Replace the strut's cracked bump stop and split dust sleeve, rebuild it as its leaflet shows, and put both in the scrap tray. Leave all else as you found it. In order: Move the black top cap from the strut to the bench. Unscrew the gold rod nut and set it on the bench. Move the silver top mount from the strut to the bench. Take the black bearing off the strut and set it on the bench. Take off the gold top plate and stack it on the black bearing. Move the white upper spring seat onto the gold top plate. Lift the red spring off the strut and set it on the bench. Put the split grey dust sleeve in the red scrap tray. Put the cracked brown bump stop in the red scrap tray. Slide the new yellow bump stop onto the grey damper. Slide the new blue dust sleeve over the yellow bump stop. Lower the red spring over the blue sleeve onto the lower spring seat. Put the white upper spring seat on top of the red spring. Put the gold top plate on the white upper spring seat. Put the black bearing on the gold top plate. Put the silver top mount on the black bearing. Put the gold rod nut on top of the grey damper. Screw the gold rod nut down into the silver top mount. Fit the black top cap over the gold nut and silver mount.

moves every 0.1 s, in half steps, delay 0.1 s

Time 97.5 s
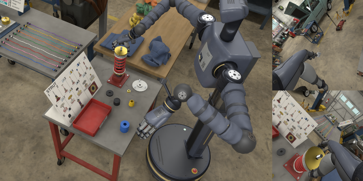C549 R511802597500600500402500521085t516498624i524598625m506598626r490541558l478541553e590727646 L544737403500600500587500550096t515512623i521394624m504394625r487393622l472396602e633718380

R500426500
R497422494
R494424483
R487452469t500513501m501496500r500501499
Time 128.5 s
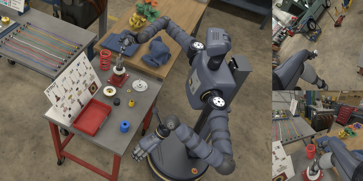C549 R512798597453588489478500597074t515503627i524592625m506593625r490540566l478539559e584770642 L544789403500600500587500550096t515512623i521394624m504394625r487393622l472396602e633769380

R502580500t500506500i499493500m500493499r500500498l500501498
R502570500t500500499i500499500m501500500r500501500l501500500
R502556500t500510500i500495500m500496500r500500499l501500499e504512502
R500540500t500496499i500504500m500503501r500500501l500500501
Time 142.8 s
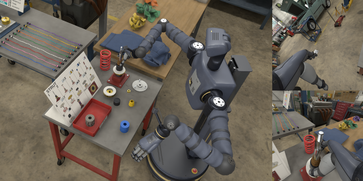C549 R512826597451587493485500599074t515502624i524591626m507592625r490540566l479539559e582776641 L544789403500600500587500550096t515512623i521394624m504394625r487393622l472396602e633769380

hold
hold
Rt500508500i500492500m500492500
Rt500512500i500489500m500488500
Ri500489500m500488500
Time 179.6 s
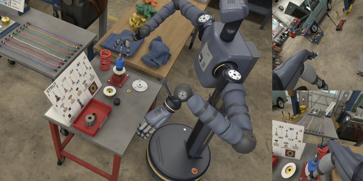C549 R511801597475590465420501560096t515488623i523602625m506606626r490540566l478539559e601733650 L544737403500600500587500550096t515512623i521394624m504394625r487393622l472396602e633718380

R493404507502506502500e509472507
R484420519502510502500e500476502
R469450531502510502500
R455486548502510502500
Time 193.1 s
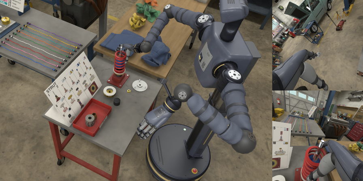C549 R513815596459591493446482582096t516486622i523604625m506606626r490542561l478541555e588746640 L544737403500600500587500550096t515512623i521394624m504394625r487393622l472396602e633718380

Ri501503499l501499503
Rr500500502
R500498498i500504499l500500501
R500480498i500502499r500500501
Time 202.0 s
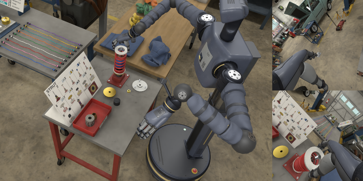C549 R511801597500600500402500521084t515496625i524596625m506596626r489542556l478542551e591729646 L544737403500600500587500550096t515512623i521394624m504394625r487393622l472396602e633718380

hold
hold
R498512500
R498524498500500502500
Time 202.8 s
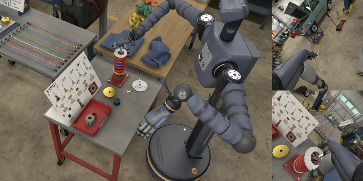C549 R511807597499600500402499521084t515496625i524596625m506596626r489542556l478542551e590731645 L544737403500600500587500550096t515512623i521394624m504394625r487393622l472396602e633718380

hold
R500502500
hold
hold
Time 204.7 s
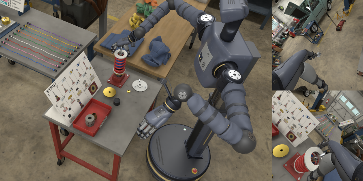C549 R511809597499600500402499521096t515488623i524605625m506606626r490541565l478540558e590732645 L544737403500600500587500550096t515512623i521394624m504394625r487393622l472396602e633718380

Rr500500501l501500501
hold
Rl500499501
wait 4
R500498500
R500482500
R500462500
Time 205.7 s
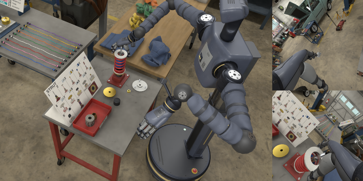C549 R511808597499600500402499521096t515488623i524605625m506606626r490540566l478539560e590732645 L544737403500600500587500550096t515512623i521394624m504394625r487393622l472396602e633718380

R500440500
R502428500
R500432498
R499448494
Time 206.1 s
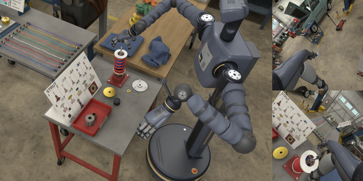C549 R511795597499600500402499521096t515488623i524605625m506606626r490540566l478539560e592728647 L544737403500600500587500550096t515512623i521394624m504394625r487393622l472396602e633718380

R490476477e483490492
R482502458
R474526439
R471544425
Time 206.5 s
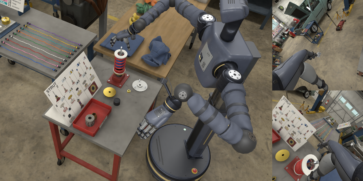C549 R509791590499600500402499521096t515488623i524605625m506606626r490540566l478539560e588727645 L544737403500600500587500550096t515512623i521394624m504394625r487393622l472396602e633718380

R470554421
R471560423
R474570433500500500500e446536440
R478580442e455536443
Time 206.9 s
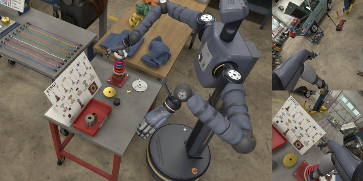C549 R502804573500600500402500521096t515488623i524605625m506606626r490540566l478539560e574734634 L544737403500600500587500550096t515512623i521394624m504394625r487393622l472396602e633718380

R481588452e467546447
R486592462e475550449
R489596471e483550452
R490598477e489552453
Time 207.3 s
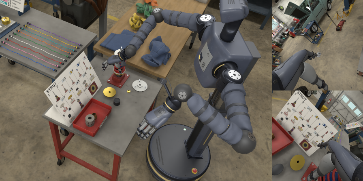C549 R498823563500600500402500521096t515488623i524605625m506606626r490540566l478539560e566743621 L544737403500600500587500550096t515512623i521394624m504394625r487393622l472396602e633718380

R494602483e495554453
R495602487e499556454
R497602492e503556452
R499598494e509554453
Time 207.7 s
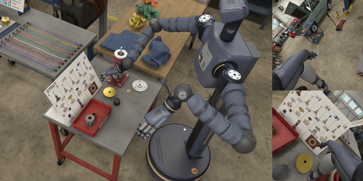C549 R497846559500600500402500521096t515488623i524605625m506606626r490540566l478539560e564755610 L544737403500600500587500550096t515512623i521394624m504394625r487393622l472396602e633718380

R500584498e508546457
R500564500
R500534502
hold
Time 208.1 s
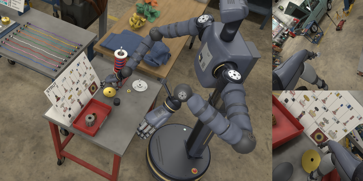C549 R497862559500600500402500521096t515488623i524605625m506606626r490540566l478539560e566765601 L544737403500600500587500550096t515512623i521394624m504394625r487393622l472396602e633718380

R500500502
hold
hold
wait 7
R500518500
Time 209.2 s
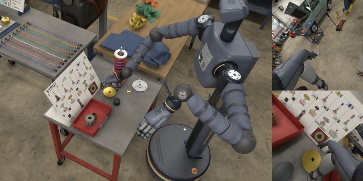C549 R497863559500600500402500521096t515488623i524605625m506606626r490540566l478539560e566766600 L544737403500600500587500550096t515512623i521394624m504394625r487393622l472396602e633718380

R502536500
R502536498
R500524500
R500512500
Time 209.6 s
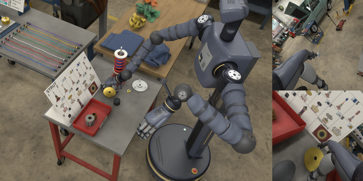C549 R497869559500600500402500521096t515488623i524605625m506606626r490540566l478539560e567769596 L544737403500600500587500550096t515512623i521394624m504394625r487393622l472396602e633718380

hold
hold
hold
R500500500
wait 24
Rt500510502i500495501m500495500
Rt500517502i500488501m500488500
Rt500515501i500489500
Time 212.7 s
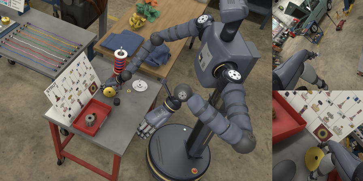C549 R497870559500600500402500521096t515489623i524604625m506606626r490540566l478539560e568770595 L544737403500600500587500550096t515512623i521394624m504394625r487393622l472396602e633718380

Rt500499500i500499500m500489500
Rt500503501i499503500m500501500
Rt500508501i499500501m500499500r500500498l501500498
Rt500517502i500497501m500499500r500500497
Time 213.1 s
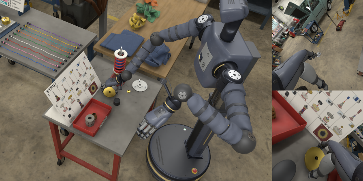C549 R497870559500600500402500521089t515494624i524599626m506597626r490540566l478539560e568770595 L544737403500600500587500550096t515512623i521394624m504394625r487393622l472396602e633718380

Rt500513501i500496501m500495500l501501497
Ri500494501m500493500r500500497
Rm500492500r500500497l501500497
Rl500500498
Rm500493500r500500497l500500498
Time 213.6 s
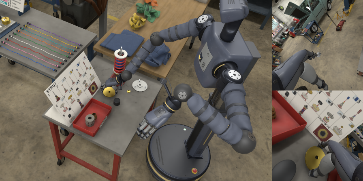C549 R497870559500600500402500521086t515498625i524599626m506599625r490540561l479540555e568770595 L544737403500600500587500550096t515512623i521394624m504394625r487393622l472396602e633718380

Rl500500498
R500496500
R500484500r500501497l500501498
R500468500
R500448502e489466535
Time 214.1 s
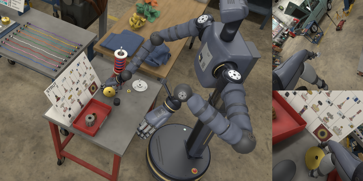C549 R497869559500600500402500521086t515498624i524599626m506599625r490540559l479540553e567769596 L544737403500600500587500550096t515512623i521394624m504394625r487393622l472396602e633718380

R502428502r500501499l500501499
R502410504
R502398504
R503394508r499501499e495440552
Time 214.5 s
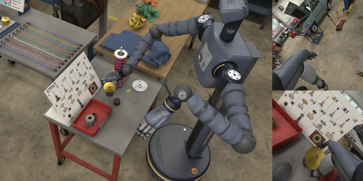C549 R497854559499600500402499521086t515498624i524599626m506599625r490542557l478541551e566761606 L544737403500600500587500550096t515512623i521394624m504394625r487393622l472396602e633718380

R505394513e497438550
R506396517e501440548
R506396519e507444547
R510396525498500498500e513444548
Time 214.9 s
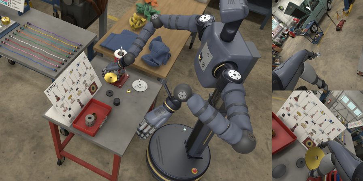C549 R498831562499600500402499521086t515498624i524599626m506599625r489542556l478541551e565748617 L544737403500600500587500550096t515512623i521394624m504394625r487393622l472396602e633718380

R511398531e517444548
R515400536
R516404542
R519408550
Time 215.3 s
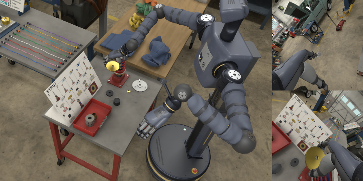C549 R500809568500600499402500521086t515498624i524599626m506599625r489542556l478541551e569737627 L544737403500600500587500550096t515512623i521394624m504394625r487393622l472396602e633718380

R521412556
R524418563
R525426569e556460548
R527442569
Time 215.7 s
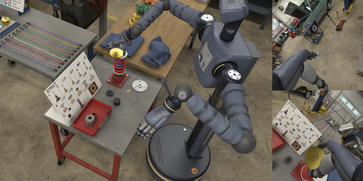C549 R505790580500600499402500521086t515498624i524599626m506599625r489542556l478541551e579728639 L544737403500600500587500550096t515512623i521394624m504394625r487393622l472396602e633718380

R528460565
R521496552
R514526538
R508544521
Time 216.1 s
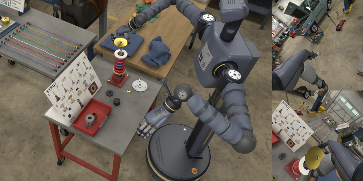C549 R510782594500600499402500521086t515498624i524599626m506599625r489542556l478541551e591724647 L544737403500600500587500550096t515512623i521394624m504394625r487393622l472396602e633718380

R501544508
R500528502
hold
hold
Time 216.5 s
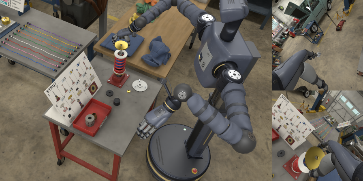C549 R511791597500600499402500521086t515498624i524599626m506599625r489542556l478541551e593726648 L544737403500600500587500550096t515512623i521394624m504394625r487393622l472396602e633718380

hold
hold
R502512496t501512501i498496501m501494501r500501500
R505526494502500498500
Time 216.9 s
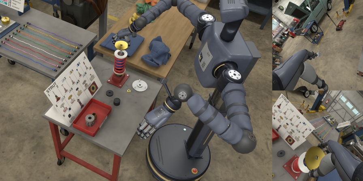C549 R511791597500600499402500521086t515498624i524599626m506599625r489542556l478541551e593726648 L544737403500600500587500550096t515512623i521394624m504394625r487393622l472396602e633718380

R504540496
R502548498
R500548498
R500544498e489508493
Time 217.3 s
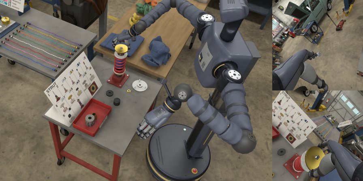C549 R512799596501600500402501521086t515499625i523600626m506599626r490543556l478541551e591729646 L544737403500600500587500550096t515512623i521394624m504394625r487393622l472396602e633718380

R502534498
R500520500
R502510500
Rt500510501i500494501m500493500
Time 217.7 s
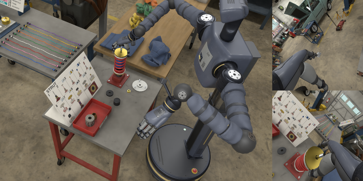C549 R512806596501600500402501521086t515499625i523600626m506599626r490543556l478541551e590730645 L544737403500600500587500550096t515512623i521394624m504394625r487393622l472396602e633718380

hold
hold
R500502500t500505501i500497501m500496500
Rt500501500i500501500m500501500
Rt500499500i500502500m500502500
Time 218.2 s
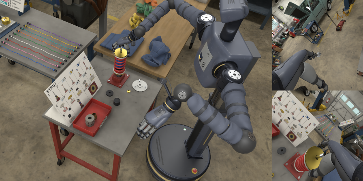C549 R512807596501600500402501521086t515498624i523599626m506599625r490543556l478541551e590731645 L544737403500600500587500550096t515512623i521394624m504394625r487393622l472396602e633718380

Rt500498500i499503499m500503500
Rt500496500i499503499m500504500
R500500500t500492499i500503499m500505500r500499502l500500501
Rt500493499r500500504l500499504
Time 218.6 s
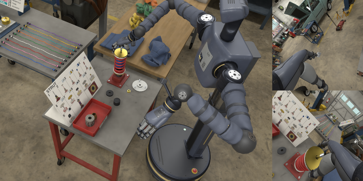C549 R512807596501600500402501521092t515495624i523603625m506602625r490543556l478541551e590731645 L544737403500600500587500550096t515512623i521394624m504394625r487393622l472396602e633718380

Rt500495499i501502500r500499504l500499503
Rl501498505
Rr500497504l501500503
R500490500r500498504
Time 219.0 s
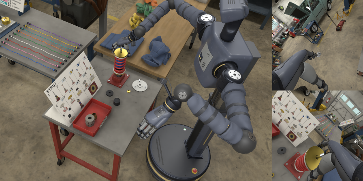C549 R512807596501600500402501521096t515488623i524606624m506606625r490542560l478540555e590731645 L544737403500600500587500550096t515512623i521394624m504394625r487393622l472396602e633718380

R500472500r500499504l500500502
R500452500
R500434500r500500502
R500434498l501500501
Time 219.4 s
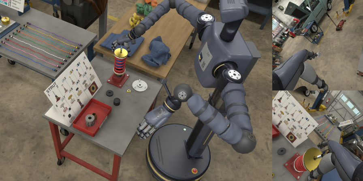C549 R512801596501600500402501521096t515488623i524606624m506606625r490540565l478540558e591729646 L544737403500600500587500550096t515512623i521394624m504394625r487393622l472396602e633718380

R498448496
R492472481l501499501
R482498460
R476524441e447512467
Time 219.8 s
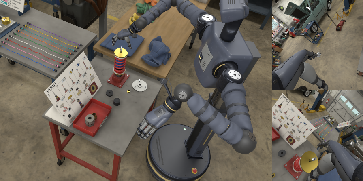C549 R511790594501600500402501521096t515488623i524606624m506606625r490540566l479540559e591726646 L544737403500600500587500550096t515512623i521394624m504394625r487393622l472396602e633718380

R471542429e436516456
R467554422
R469560425
R475568431
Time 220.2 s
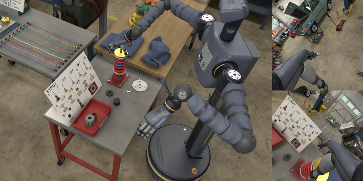C549 R505798580501600500402501521096t515488623i524606624m506606625r490540566l479539560e578730637 L544737403500600500587500550096t515512623i521394624m504394625r487393622l472396602e633718380

R478578442
R481586452498500502500e467544449
R486592462e475544451
R489596471e483550452
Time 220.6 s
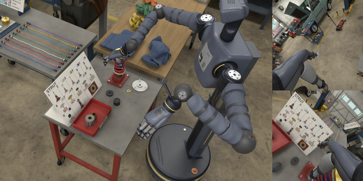C549 R500815566501600500402501521096t515488623i524606624m506606625r490540566l479539560e568740624 L544737403500600500587500550096t515512623i521394624m504394625r487393622l472396602e633718380

R490598477e489554453
R494600483e494554455
R495602487e499556454
R497602490e503556452
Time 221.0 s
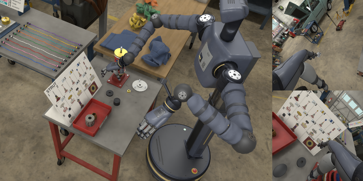C549 R498837561501600500402501521096t515488623i524606624m506606625r490540566l479539560e565751614 L544737403500600500587500550096t515512623i521394624m504394625r487393622l472396602e633718380

R499600494e505556450
R500592498e507550452
R500576500
R500550500
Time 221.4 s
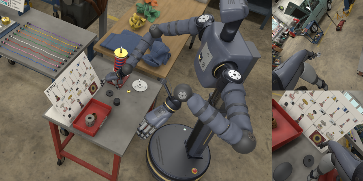C549 R497858559501600500402501521096t515488623i524606624m506606625r490540566l479539560e565763603 L544737403500600500587500550096t515512623i521394624m504394625r487393622l472396602e633718380

R500520500500500502500
R500504502
hold
hold
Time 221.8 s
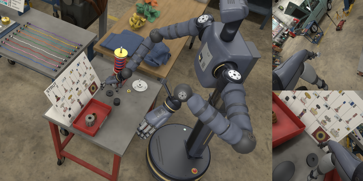C549 R497865559500600499402500521096t515488623i524606624m506606625r490540566l479539560e566767599 L544737403500600500587500550096t515512623i521394624m504394625r487393622l472396602e633718380

hold
R500516500t500504501i500493501m500496500
R502530500t500512501i500485501m500488500
R502532500t500511501i500486501
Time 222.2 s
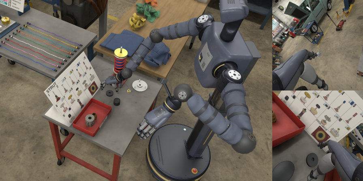C549 R497866559500600500402500521096t515489623i524604625m506605625r490540566l479539560e567768598 L544737403500600500587500550096t515512623i521394624m504394625r487393622l472396602e633718380

R500522500t500513500i500489500m500488500
R500512502t500505500i500496500m500495500
Rt500505500i500497500m500495500
Rt500503500i500499500m500499500
